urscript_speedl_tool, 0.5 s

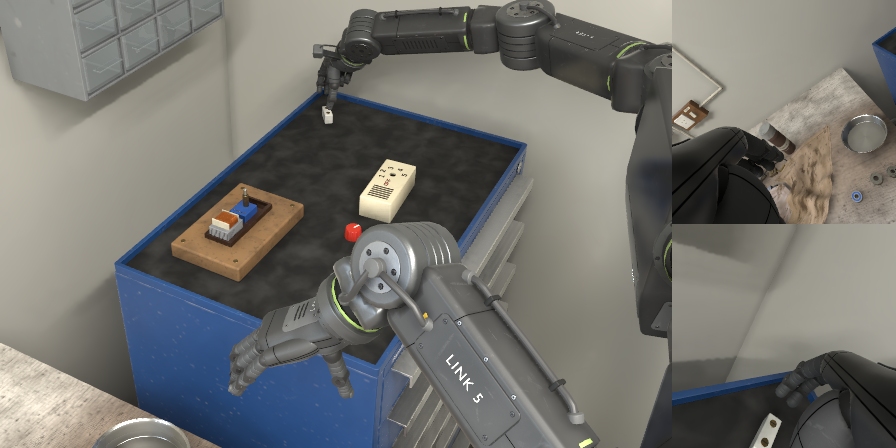R 1 790 1464, -20 98 -4, -20 0 98, 52, tips 13 7 104, 20 72 105, 5 72 105, -8 34 55, -18 33 50. L -24 604 546, 0 100 0, 98 0 -21, 81, tips 13 10 103, 18 -89 104, 3 -90 105, -11 -90 102, -24 -88 86. Base. Camera 848, 2 60 80, 100 -3 0

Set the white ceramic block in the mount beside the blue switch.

speedl(in_tool([-0.006, 0.007, 0.008, 0.01, 0.00, 0.01]), a=5) # right
rq_move(89) # right
set_thumb([0.000, 0.000, 0.000]) # right
set_index([0.000, 0.000, 0.000]) # right
set_middle([0.000, 0.000, 0.000]) # right
set_ring([0.000, 0.000, 0.000]) # right
set_little([0.000, 0.000, 0.000]) # right
speedl(in_tool([0.000, 0.000, 0.000, 0.00, 0.00, 0.00]), a=5) # left
rq_move(0) # left
set_thumb([0.000, 0.000, 0.000]) # left
set_index([0.000, 0.000, 0.000]) # left
set_middle([0.000, 0.000, 0.000]) # left
set_ring([0.000, 0.000, 0.000]) # left
set_little([0.000, 0.000, 0.000]) # left
set_base([0.000, 0.000, 0.000])
